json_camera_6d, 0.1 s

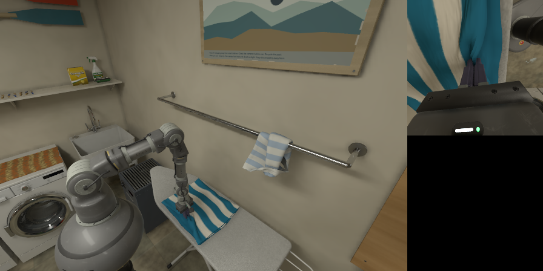R -105 482 1102, 6 87 48, -73 37 -58, 6. Camera 1831, -3 -89 -46
{"arm": {"position": [-0.105, 0.482, 1.102], "rotation": [0.685, 0.316, -0.657, -0.727, 0.368, -0.580], "gripper": 0.006}}

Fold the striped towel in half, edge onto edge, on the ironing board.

{"arm": {"position": [-0.100, 0.480, 1.106], "rotation": [0.684, 0.316, -0.657, -0.727, 0.369, -0.580], "gripper": 0.006}}
